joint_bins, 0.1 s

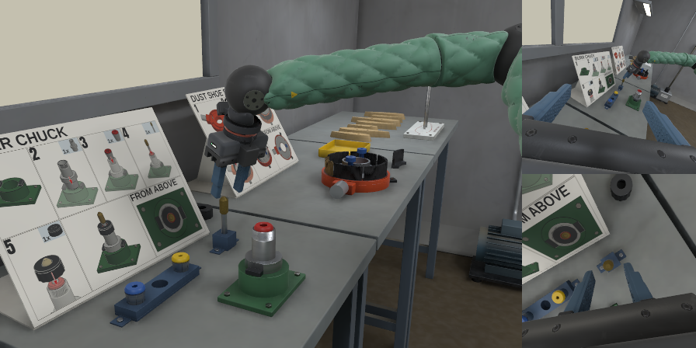R joints -28 116 34 118 -85 72 62, 692 -441 129, 31 -10 -94, -30 -95 0, 45. L joints 58 74 -24 131 -60 41 -9, 578 239 354, 42 -90 -14, -91 -42 3, 110. Torso joints 479. Base. Camera 169 311 429, 49 -82 -28, -86 -51 0

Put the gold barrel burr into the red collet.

125 128 127 128 126 125 129 128 128 128 128 128 128 128 128 255 128 128 128 128
